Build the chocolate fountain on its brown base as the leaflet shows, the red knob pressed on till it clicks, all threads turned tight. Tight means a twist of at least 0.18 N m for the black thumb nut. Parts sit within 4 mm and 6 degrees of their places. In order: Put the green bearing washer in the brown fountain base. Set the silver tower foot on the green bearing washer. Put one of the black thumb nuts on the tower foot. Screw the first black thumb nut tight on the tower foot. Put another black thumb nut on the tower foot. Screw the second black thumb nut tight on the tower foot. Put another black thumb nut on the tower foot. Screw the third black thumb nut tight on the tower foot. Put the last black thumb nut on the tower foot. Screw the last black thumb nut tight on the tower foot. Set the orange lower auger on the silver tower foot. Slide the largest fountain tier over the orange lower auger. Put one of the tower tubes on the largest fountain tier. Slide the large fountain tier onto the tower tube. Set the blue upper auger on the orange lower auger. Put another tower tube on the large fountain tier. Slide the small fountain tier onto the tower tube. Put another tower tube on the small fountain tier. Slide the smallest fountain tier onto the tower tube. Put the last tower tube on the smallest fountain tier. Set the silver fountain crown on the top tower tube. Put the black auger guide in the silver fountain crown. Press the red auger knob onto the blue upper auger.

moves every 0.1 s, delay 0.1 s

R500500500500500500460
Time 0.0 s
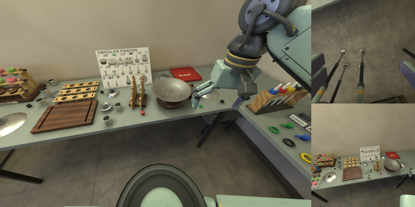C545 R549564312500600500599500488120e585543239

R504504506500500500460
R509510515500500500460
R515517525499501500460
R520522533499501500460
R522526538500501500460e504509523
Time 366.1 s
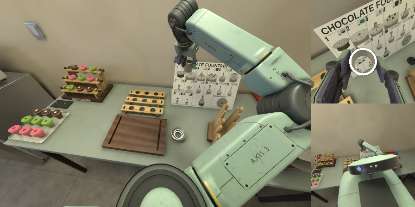C545 R544558381537581546577500437043e574540287

R520492491499504500500
R510496496
R504499499500501500500
hold
hold
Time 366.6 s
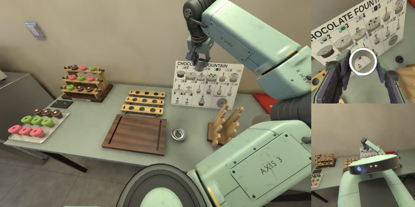C545 R554554377539582542573500432043e576539281

hold
hold
B497498500
B487493500
B475485500
B463478501
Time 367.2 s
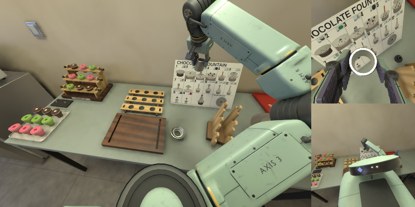C546 R554555377540582542573499432043e576539282

B455474501
B450472500
B450472500
B455474501
B464479501
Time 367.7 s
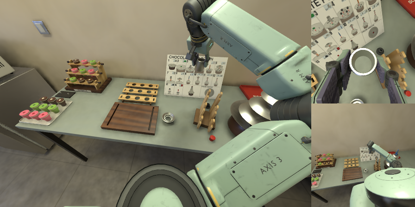C545 R554554377539582542573500432043e576539282

B474485500
B488493500
hold
hold
hold
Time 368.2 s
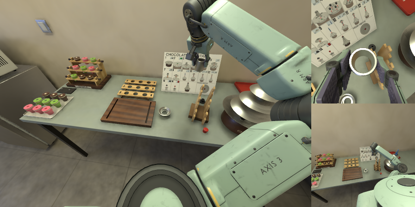C545 R554555377539582542573500432043e576539281

hold
hold
hold
R509495496
R519489491500501500500
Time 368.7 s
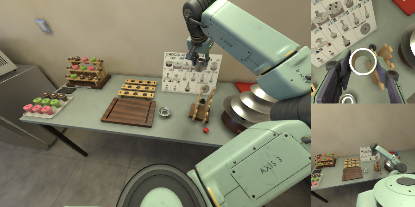C545 R555554377539582542573500432043e576539281

R529485486499502501500
R535482484499503501500
R538479482500504501500
R540478482500505500500
R540477483500506499500
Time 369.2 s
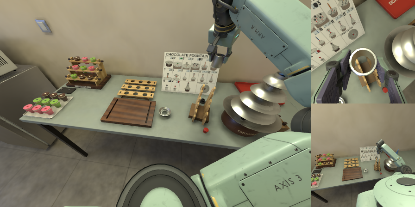C545 R570546370540583540570501429043e579537272

R542476483500508498500
R541476484501509498500e499495492
R541476485502511498500e499497497
R541477485502513497500e498497502
R541477484501515497500e496494504
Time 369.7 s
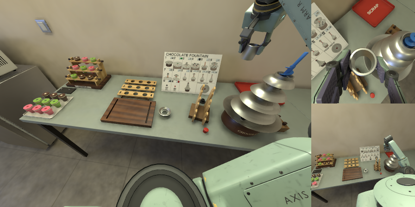C545 R593533361547582534558501419043e579534267

R541478483500516498500e494492507
R538480482500516500500e493493510
R536483482500516501500e492492510
R533486482499515501500e490490508
R525490485499511500500e492492506
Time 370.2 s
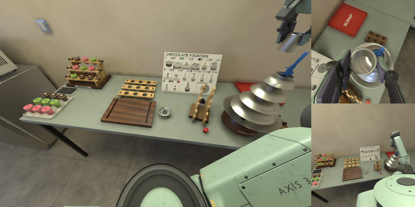C545 R616521351555582518530501405043e575531271

R518492490500507500500e496497506
R508496496e499500505
R502499499
hold
R500500500
hold
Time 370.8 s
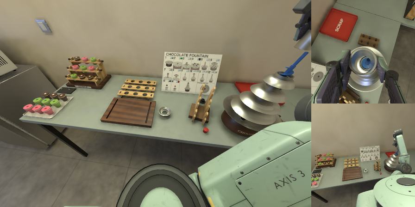C545 R623519347556582513522500402043e573529273

hold
hold
R499501501
hold
R500500500
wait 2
R506501495
R511503492
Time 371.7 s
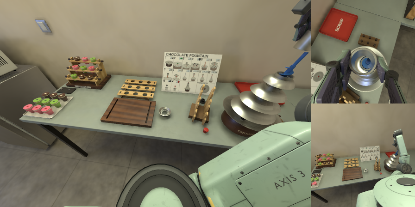C545 R623519347556582513522500402043e573529273

R509508493
R504514496
R502521499
R501525500
R500524500
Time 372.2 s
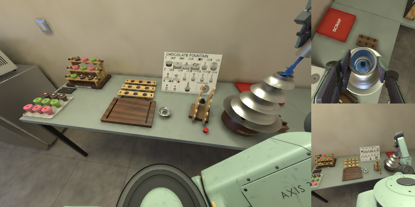C545 R626524344556582513522500402043e578533268

R499519500
R499515500
R500513500
R500512500
R500511500
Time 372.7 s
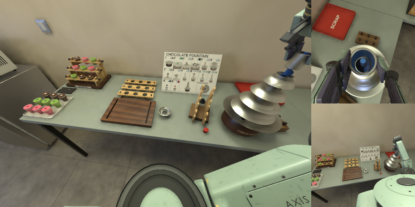C545 R626535344556582513522500402043e582539265

R500511499e505509499
R500512499
R500510500
R500509500e501500495
R500508499e500497493
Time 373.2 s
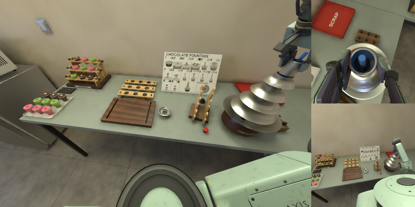C545 R626542344556582513522500402043e584544263

R500507499e500497493
Re500498497
hold
hold
R500500500500500500514
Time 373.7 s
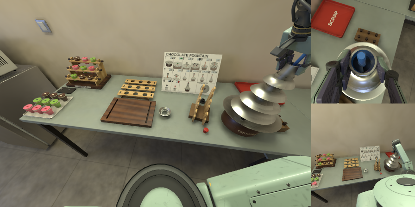C545 R626544344556582513522500402043e584543260

hold
hold
hold
hold
hold
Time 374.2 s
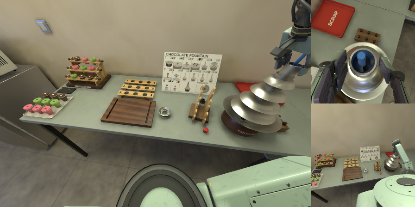C545 R626544344556582513522500402057e584543260

R495498499
R485495497
R475490495
R469487493e495487494
R469488493499500500536e494486494
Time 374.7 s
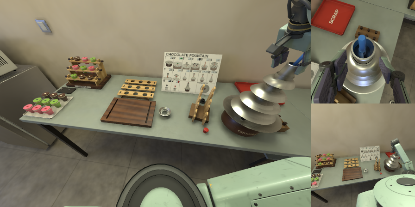C545 R619541342556582513522501402057e584541259

R476491495e497493499
R480498498500499501500e501501501
R479508501500498501500e502504500
R474517504500498501500e501502497
R466525507500498501500e501501497
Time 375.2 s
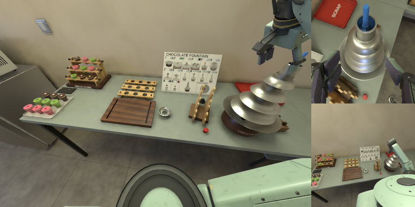C545 R605541341556582514524500403083e583539257

R461530508499498501500e501501499
R459533509499498501500e500500501
R458534509e500501506
R457534509e498499510
R457534509500500502500e497499514
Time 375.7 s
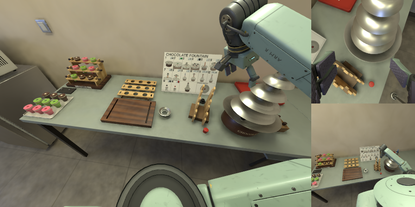C545 R583558345555582515526500404093e583539258

R456534509500501503500e495496518
R457532509499503503500e494495522
R456532509499504503500
R457531509500505503500
R457531508500505503500
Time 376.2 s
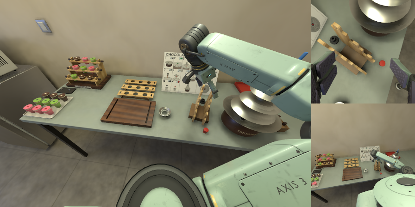C545 R559576350553584511522500402093e580537269

R456532508500505502500
R456533509500505502500
R457533510500504502500
R458533510500503502500
R457534510500503502500
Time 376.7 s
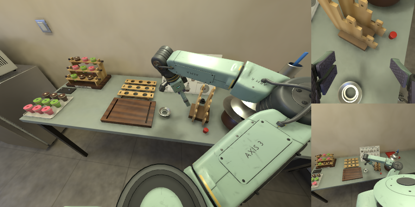C545 R536594355552585506513500401093e573540289

R457535510500503502500e480518539
R460533510e479519536
R463531510500501501500
R468527508e479510526
R476520506e482499516
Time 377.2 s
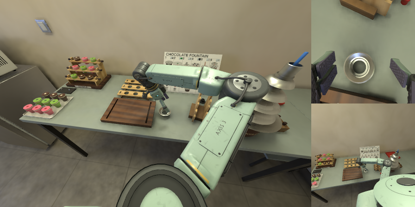C545 R514612360551586504508499400093e561548310

R485512504e487493508
Re495495502
hold
R501500500500500501500
hold
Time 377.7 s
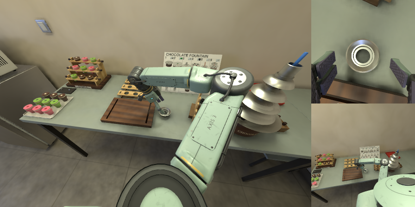C545 R508617361550586504508500400093e555547315

R502505500
R506513501
R510520501501500501500
R511524501
R510521501
